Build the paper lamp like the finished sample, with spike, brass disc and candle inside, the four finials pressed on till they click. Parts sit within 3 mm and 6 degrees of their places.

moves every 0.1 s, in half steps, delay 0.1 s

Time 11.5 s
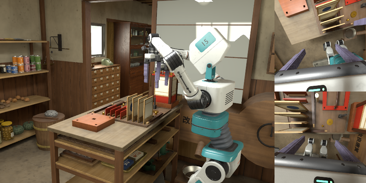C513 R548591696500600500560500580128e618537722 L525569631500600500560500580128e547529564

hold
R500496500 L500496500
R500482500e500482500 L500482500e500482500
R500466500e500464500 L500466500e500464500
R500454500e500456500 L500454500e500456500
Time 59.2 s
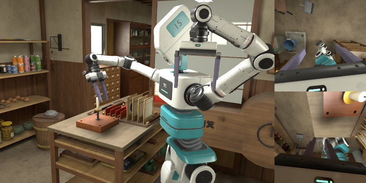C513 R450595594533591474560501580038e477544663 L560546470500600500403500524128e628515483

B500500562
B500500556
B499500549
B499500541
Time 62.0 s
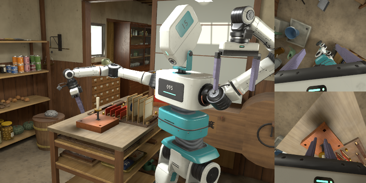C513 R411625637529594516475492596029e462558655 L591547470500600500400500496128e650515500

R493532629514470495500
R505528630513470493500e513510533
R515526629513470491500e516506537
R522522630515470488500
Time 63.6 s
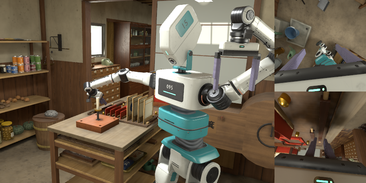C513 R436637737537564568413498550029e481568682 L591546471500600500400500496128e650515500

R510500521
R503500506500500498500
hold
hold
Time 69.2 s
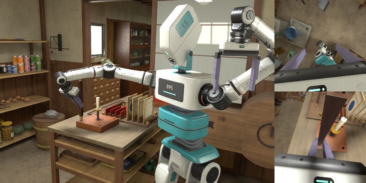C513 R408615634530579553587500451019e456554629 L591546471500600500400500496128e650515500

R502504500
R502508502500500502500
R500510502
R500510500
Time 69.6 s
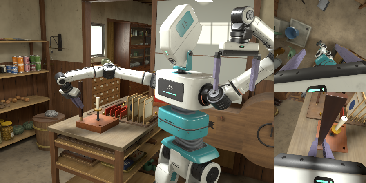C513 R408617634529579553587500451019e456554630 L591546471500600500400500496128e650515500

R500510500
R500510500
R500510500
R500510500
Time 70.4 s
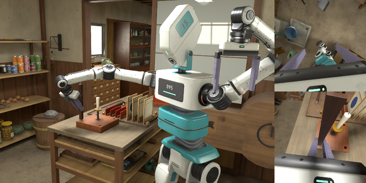C513 R408621634530579553587500451019e455556630 L591546471500600500400500496128e650515500

R500510500
R500508500
R500508500
R500506500
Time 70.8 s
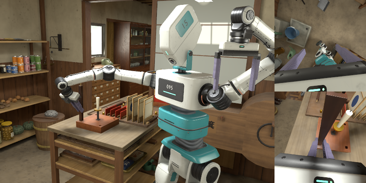C513 R408624634530579553587500451019e455557630 L591546471500600500400500496128e650515500

hold
hold
R500502500500500500515
hold
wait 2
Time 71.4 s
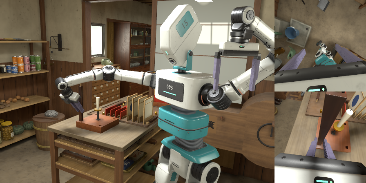C513 R408624634530579554587500451034e455558630 L591547471500600500400500496128e650515500

hold
hold
R497488492
R490470479
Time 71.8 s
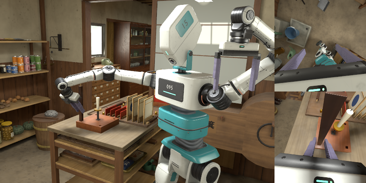C513 R408623634530579553587500451034e455557629 L591546471500600500400500496128e650515500

R484448465500498500500
R482430458498496500500
R487416455496492502500e506458443
R497406456494486503500e515432468
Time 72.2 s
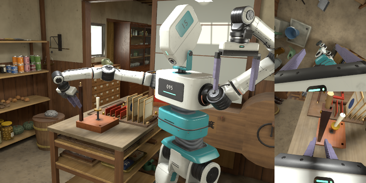C513 R405609625528580553589500454034e456553618 L591547471500600500400500496128e650515500

R509404467492480505500e522414514
R520410478488474505500e528410553
R529418491486472505500e534418575
R534426500489470507500
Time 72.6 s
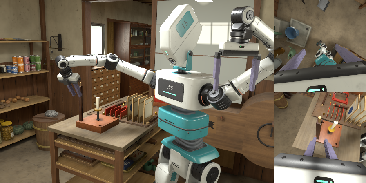C513 R408589620514585550596501471034e462534627 L591547471500600500400500496128e650515500

R535434506491466507500
R533440511491466507500
R528446513493466507500
R518448516495466509500
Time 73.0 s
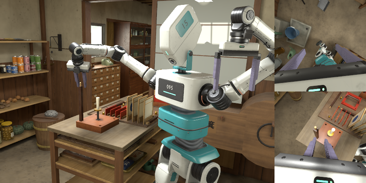C513 R415575622496589546600506497034e470525644 L591546471500600500400500496128e650515500

R504448518495466509500e533484551
R490448519497466508500
R480448520501466510500
R472450521501466512500
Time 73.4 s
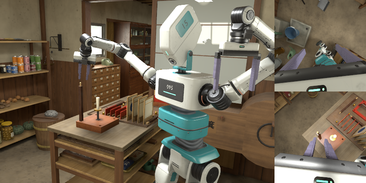C513 R414564626477589540596514523034e476523654 L591546471500600500400500496128e650515500

R468452519503466512500
R466456520505468512500
R464464518505470512500e502514522
R465474516505474510500e498520520
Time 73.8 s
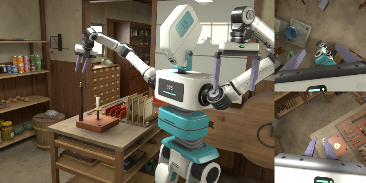C513 R407554630460585535586521546034e479524660 L591546471500600500400500496128e650515500

R471490513505480508500e496522519
R479506508503486506500e494524517
R486512505502492504500e495520515
hold
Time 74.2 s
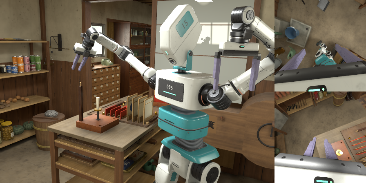C513 R402554632453582532579524557034e478529664 L591546471500600500400500496128e650515500

R500502500
hold
hold
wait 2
B500500493
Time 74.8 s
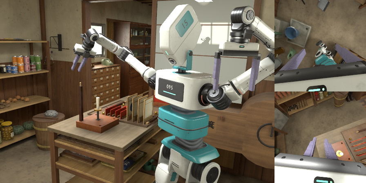C513 R402554633453582532579524557034e478529664 L591546471500600500400500496128e651515500

B500500481
R500500502 L498500500 B500500467
B500500454
R500500504 B500500443
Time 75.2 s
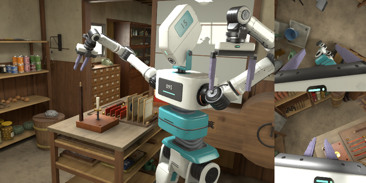C513 R406554645455582535583524551034e486529673 L583547470500600500400500503128e643515493

B500500435
B500500429
L498500500 B500500427
B500500428
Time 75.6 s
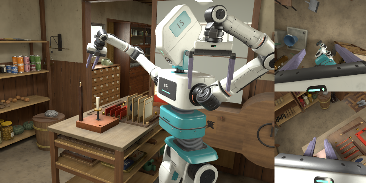C513 R423554678463582543591524533034e508529689 L561547470500600500403500523128e623515481

B500500433
B500500439
L502500500 B500500449
B500500460
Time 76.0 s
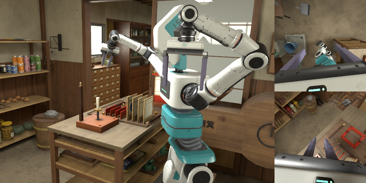C513 R446554706472582550596524514034e530529700 L539547475500600500409500542128e604515473

R500500498 B500500474
B500500488
R498500496 L502500498
hold
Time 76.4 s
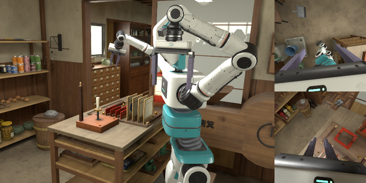C513 R455554714476582552597524508034e536529702 L533546478500600500412500548128e599515472

hold
hold
R506522501497494492500
R514546503492486483500
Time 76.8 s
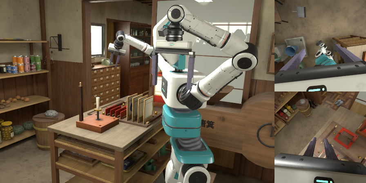C513 R454555714476582551597523508034e535530702 L533546478500600500412500548128e599515472

R523570506487478475500
R529584505485472471500
R535598504483468468500e517542524
R537606506478464466500e516542522
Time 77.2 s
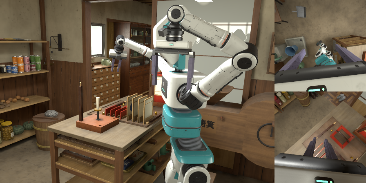C513 R459571715485591540597506525034e538538707 L533546478500600500412500548128e599515472

R537608506477462468500
R537608506475462470500
R537606504473462471500
R537604504473460473500
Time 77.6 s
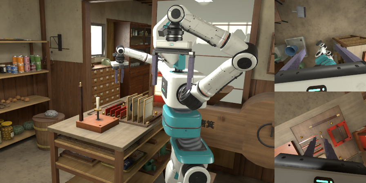C513 R468595716499598520585490552034e541549712 L533546478500600500412500548128e599515472

R537604506471460477500
R537604506472462479500
R533600505472466483500
R528592503474470487500e492530503
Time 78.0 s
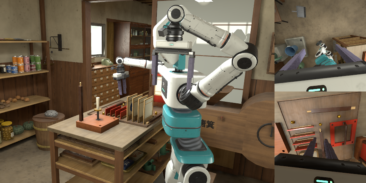C513 R476618717514599500564491576034e541556713 L533546478500600500412500548128e599515472

R522580504479474490500e490528501
R517568504485480493500
R510554503490488497500
R506540501494494499500
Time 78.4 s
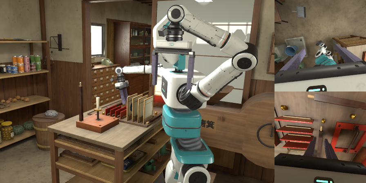C513 R480635718522597489549499587034e539561713 L533546478500600500412500548128e599515472

R502522500
hold
hold
hold
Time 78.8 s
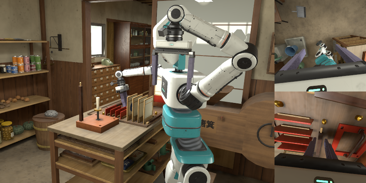C513 R481639718522597488548500588034e539561713 L533546478500600500412500548128e599515472

hold
R500514500
R500530500
R500536500
R498532500
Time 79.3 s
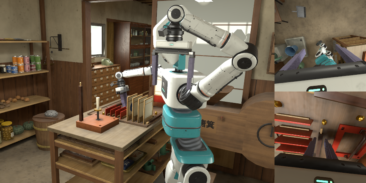C513 R481643718522597487548500588034e538562713 L533546478500600500412500548128e599515472

R500526500
R500520500500500500466e496510500
R500510500e502512502
hold
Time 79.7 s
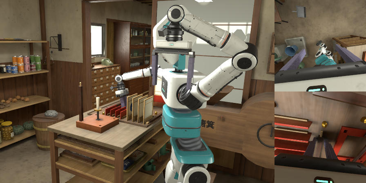C513 R481648718523597487548500588034e537564713 L533546478500600500412500548128e599515472

hold
hold
hold
R500496500
R500480500
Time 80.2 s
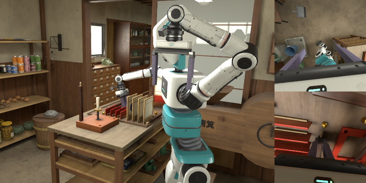C513 R481648718522597488548500588019e537564713 L533547478500600500412500548128e599515472

R500458500
R500430500
R500408500
R500390500
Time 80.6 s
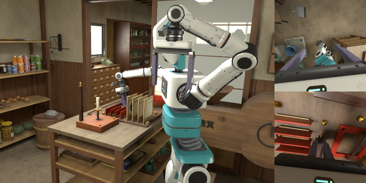C513 R481636718522597488548500588019e540562713 L533546478500600500412500548128e599515472

R500378498
R497374494502500498500e489468493
R493376489504498500500e483450488
R481380476508498503500e482432482
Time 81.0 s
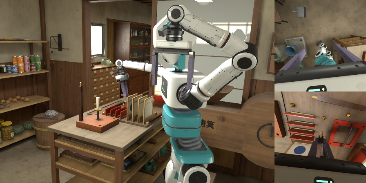C513 R480610718522597488548500588019e538555712 L533546478500600500412500548128e599515472

R472384463515500507500e486426477
R460394446521498512500e483426474
R451408431524498518500
R443422417526498521500
